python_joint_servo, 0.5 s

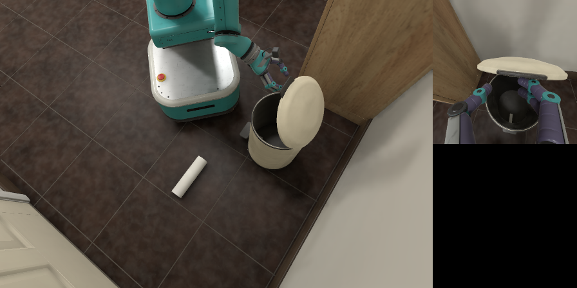R joints -30 49 130 136 64 -106, 403 298 545, 44 69 -58, 83 -55 -2, 40, tips 0 -27 122, 10 27 123, -10 27 123. Torso joints 259. Camera 825 66 1230, -34 -2 -94, 17 98 -8
arm.servo_j([-0.530, 0.862, 2.276, 2.369, 1.113, -1.845])
arm.gripper.move(0.040)
arm.move_thumb(0.000, -0.027, 0.122)
arm.move_index(0.010, 0.027, 0.123)
arm.move_middle(-0.010, 0.027, 0.123)
torso.move(0.259)

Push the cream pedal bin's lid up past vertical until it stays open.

arm.servo_j([-0.613, 0.841, 1.941, 2.467, 0.796, -1.577])
arm.move_thumb(0.000, -0.028, 0.122)
arm.move_index(0.010, 0.027, 0.124)
